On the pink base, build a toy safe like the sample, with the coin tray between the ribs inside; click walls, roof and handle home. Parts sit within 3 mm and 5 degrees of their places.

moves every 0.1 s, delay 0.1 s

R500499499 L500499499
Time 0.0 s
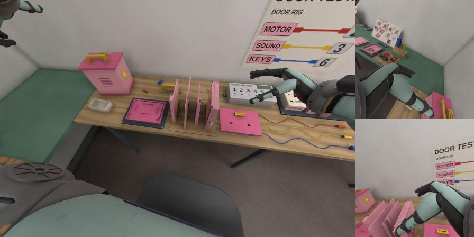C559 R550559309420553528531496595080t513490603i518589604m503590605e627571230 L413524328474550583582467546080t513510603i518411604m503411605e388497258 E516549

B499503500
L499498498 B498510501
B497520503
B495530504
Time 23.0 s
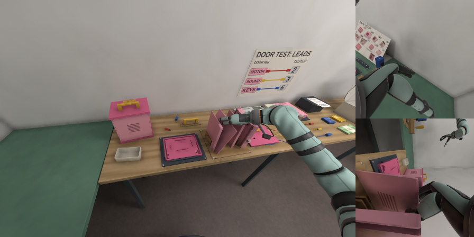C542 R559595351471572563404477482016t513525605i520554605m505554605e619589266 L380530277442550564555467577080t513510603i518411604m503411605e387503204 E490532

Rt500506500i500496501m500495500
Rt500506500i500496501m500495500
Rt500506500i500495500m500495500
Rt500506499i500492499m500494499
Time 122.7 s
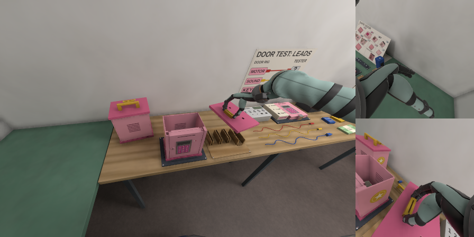C542 R558577348473596489459499591042t510512604i520566605m506567605e623540273 L380529277442550564555467577080t513510603i518411604m503411605e387503203 E490532

R476488491501482500500
R476489491501482499500
R477488492500481499500
R477488492500481500500
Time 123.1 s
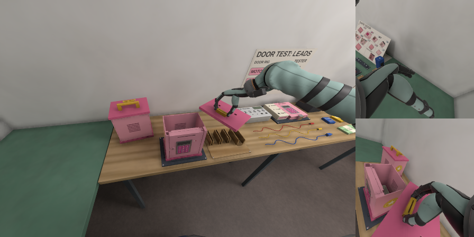C542 R547573345478596482435499576042t510512604i520566605m506567605e619543280 L380529277442550564555467577080t513510603i518411604m503411605e387503203 E490532

R476489491501482500500
R476489491501482499500
R476488492501482499500
R476488492500482500500
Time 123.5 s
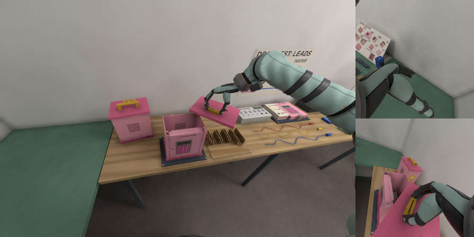C542 R537569341485596477416500555042t510512604i520566605m506567605e613545289 L380529277442550564555467577080t513510603i518411604m503411605e387503203 E490532

R476489491500482499500
R476489491501482499500
R476488491501482500500
R476489491501482500500
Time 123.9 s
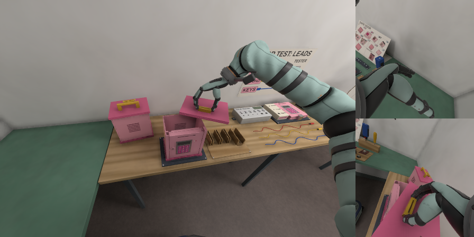C542 R527564338493596475404501529042t510512604i520566605m506567605e603545297 L380529277442550564555467577080t513510603i518411604m503411605e387503203 E490532

R477491491501483499500
R478494491501484499500
R480500492501485500500
R484507493501487500500
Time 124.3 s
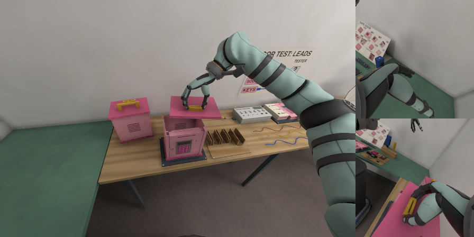C542 R517561335501597475400501503042t510512604i520566605m506567605e592545304 L380529277442550564555467577080t513510603i518411604m503411605e387503203 E490532

R489517495500491500500
R493523496500494500500
R497516497
hold
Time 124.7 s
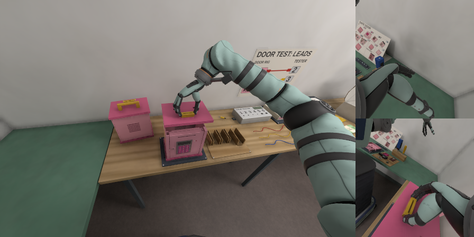C542 R511568333505597475401502488042t510512604i520566605m506567605e587549307 L380529277442550564555467577080t513510603i518411604m503411605e387503203 E490532

hold
hold
hold
hold
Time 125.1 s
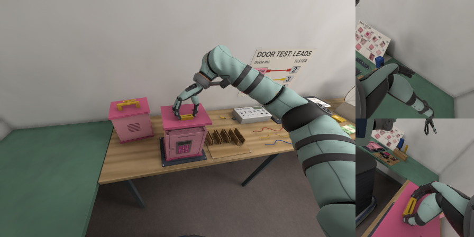C542 R511570333505597476401502487042t510512604i520566605m506567605e587550307 L380529277442550564555467577080t513510603i518411604m503411605e387503203 E490532

R501499500
hold
R501498499
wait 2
R501503499
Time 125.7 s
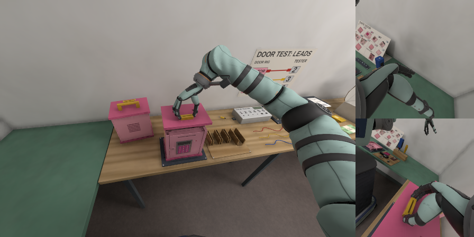C542 R511570333505597476401502487042t510512604i520566605m506567605e587550307 L380529277442550564555467577080t513510603i518411604m503411605e387503203 E490532

R501506499
R501504499500499500500
hold
hold
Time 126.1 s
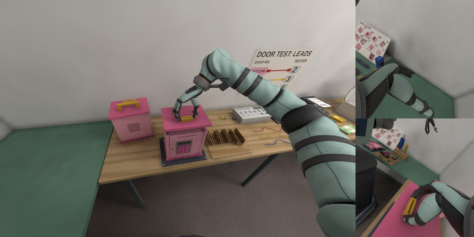C542 R511572333505597475401502487042t510512604i520566605m506567605e587551307 L380529277442550564555467577080t513510603i518411604m503411605e387503203 E490532

R500498498
hold
R500501499
R500504500
R501507500501501500500
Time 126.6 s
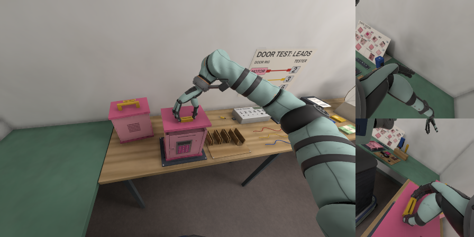C542 R511573333505597475401502487042t510512604i520566605m506567605e587552307 L380529277442550564555467577080t513510603i518411604m503411605e387503203 E490532

R501509499
R500506499
R500502499
hold
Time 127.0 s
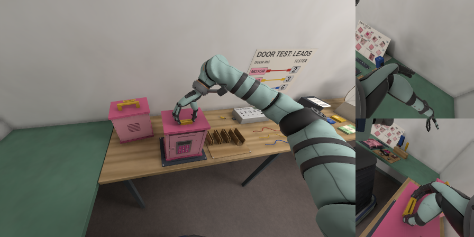C542 R511577333505597476401502488042t510512604i520566605m506567605e587554306 L380529277442550564555467577080t513510603i518411604m503411605e387503203 E490532

hold
hold
R501500499
R500501499
R500501498
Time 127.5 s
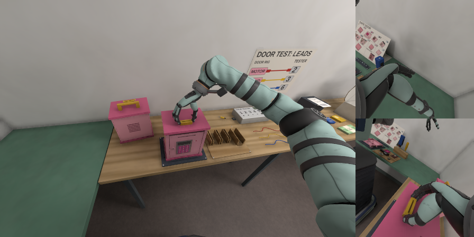C542 R511577333505597476401502488042t510512604i520566605m506567605e587554306 L380529277442550564555467577080t513510603i518411604m503411605e387503203 E490532

R501501498
hold
hold
hold
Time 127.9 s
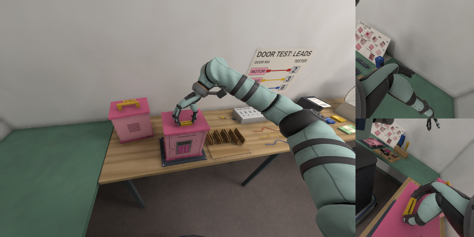C542 R511578333505597476401502488042t510512604i520566605m506567605e587555306 L380529277442550564555467577080t513510603i518411604m503411605e387503203 E490532

R500500499
R500501499
R500501499
R500500499
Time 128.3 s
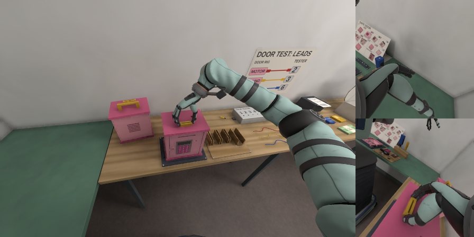C542 R511579333505597476401502488042t510512604i520566605m506567605e587555306 L380529277442550564555467577080t513510603i518411604m503411605e387503203 E490532

hold
R501499499
hold
hold
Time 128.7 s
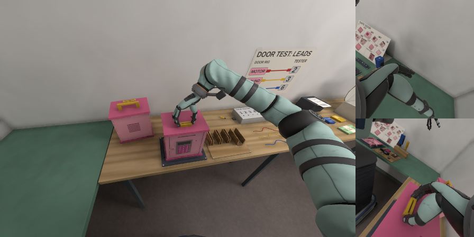C542 R511580333505597476401502488042t510512604i520566605m506567605e587556306 L380529277442550564555467577080t513510603i518411604m503411605e387503203 E490532

Rt504521496i499489498m499489497
Rt501507499i500496499m500496499
Rt500499500i500501500m500501500
Rt499499500i500502500
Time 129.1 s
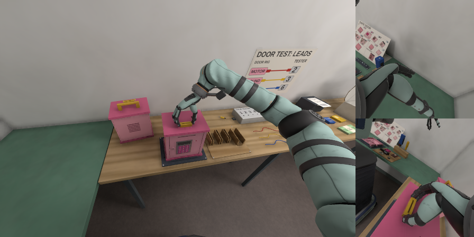C542 R511580333505597476401502488043t511510604i521566605m506567605e587556306 L380529277442550564555467577080t513510603i518411604m503411605e387503203 E490532

Rt499499500i500502500m500502500
Rt500499500i500502500m500502500
Rt500495500i500505500m500506500
Rt501492500i500509500m500509500
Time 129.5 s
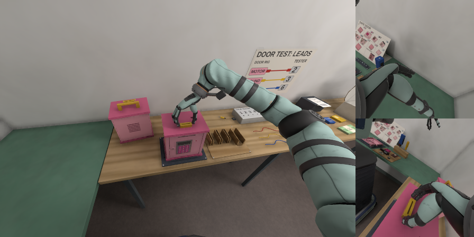C542 R511580333505597476401502488048t510508604i521568605m506569605e587556306 L380529277442550564555467577080t513510603i518411604m503411605e387503203 E490532

Rt502493500m500507500
Rt502496500
Rt502499500m499501500
hold
Ri499500500
hold
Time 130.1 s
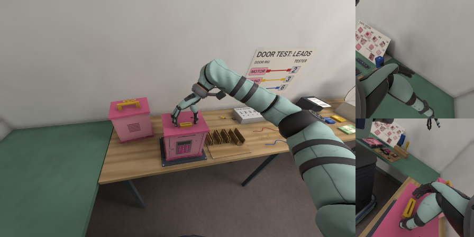C542 R511580333505597476401502488063t513501604i520577605m505577605e587556306 L380529277442550564555467577080t513510603i518411604m503411605e387503203 E490532

hold
Rt500501500
hold
R501498499
R501496499
R500493499
R500490499
R501490499
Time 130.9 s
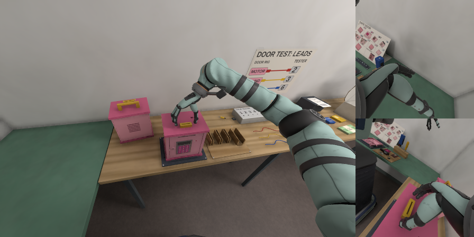C542 R511578333505597476401502488062t513502604i520577605m505577605e587555306 L380529277442550564555467577080t513510603i518411604m503411605e387503203 E490532

R501492499
hold
hold
hold
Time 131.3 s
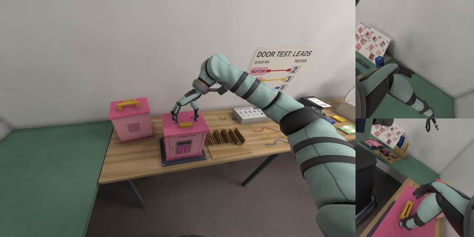C542 R511576333505597476401502488062t513502604i520577605m505577605e587553307 L380529277442550564555467577080t513510603i518411604m503411605e387503203 E490532

R500498499500503500500t500506500i500493500m500495500
R500498500501507499500t500512500i500487500m500489500
R501498501502511499500t500513500i500487500m500488500
R501498501502515499500t500512500i500488500m500488500
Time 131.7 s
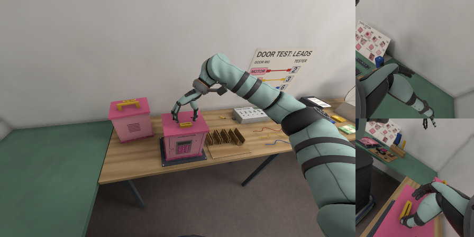C542 R510576333504597477400503495048t513509604i520568605m505570606e588553306 L380529277442550564555467577080t513510603i518411604m503411605e387503203 E490532

R501499501503517499500t500510500i500488500m500488500
R501499502503517499500t500509500i500489500m500487500
R501498502503517498500t500509500i500496500m500494500e510492495
R501498502503517498500t500503500i500496500m500495499
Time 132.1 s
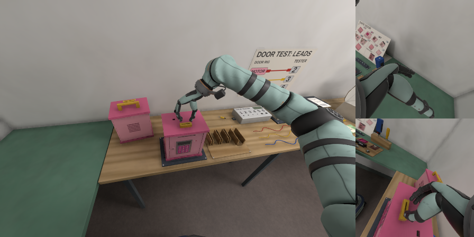C542 R510576335500598480402505520022t513521605i520555605m505556606e592552304 L380529277442550564555467577080t513510603i518411604m503411605e387503203 E490532

R500498501503517499500t500504500
R500499501503517499500t500502499i500499500
R501498502503517499500t501514496i499494498m500493497
R500498502502517498500t500502500i500499500m500499500
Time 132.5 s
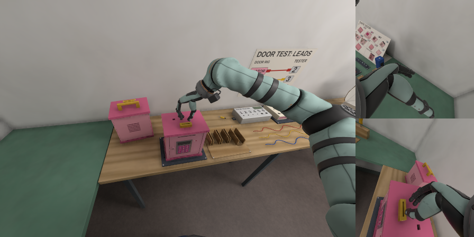C542 R510576336498599484411506545015t513525604i520553605m505553605e596548302 L380529277442550564555467577080t513510603i518411604m503411605e387503203 E490532

R500498501502518498500t501510497i499495498m500496498
R500499501503518498500t499495502i501502501m500503502
R500498501504517499500
R500498502503517499500
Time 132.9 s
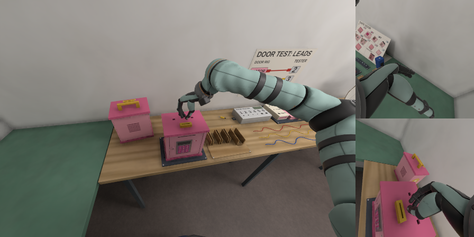C542 R510576337497599489427506568006t513531603i519550604m505550604e597544301 L380529277442550564555467577080t513510603i518411604m503411605e387503203 E490532

R500498502503517498500
R500499502503517498500
R500499501503517498500
R500498501503517498500
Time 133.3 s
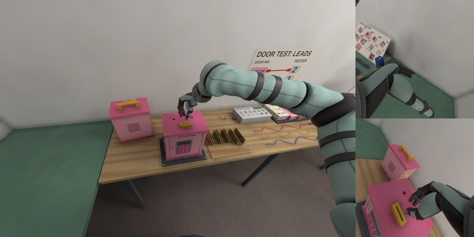C542 R510576339497600494447504585012t512527605i520552605m505552605e596540302 L380529277442550564555467577080t513510603i518411604m503411605e387503203 E490532

R500498501503517499500
R500499501503517499500
R500500501502515498500
R500501501502512498500
